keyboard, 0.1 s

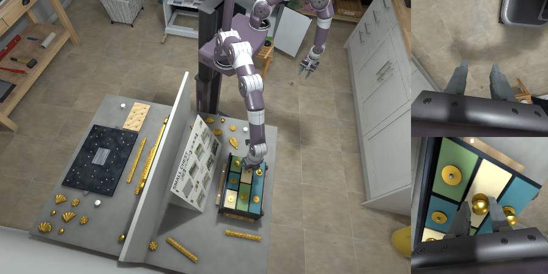R 256 1122 445, -1 100 -1, 92 1 40, 35. L 677 1104 1098, 0 100 0, -76 0 65, 41. Base. Camera 1255, 2 87 49, 100 -3 0

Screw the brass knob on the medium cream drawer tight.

R> x35
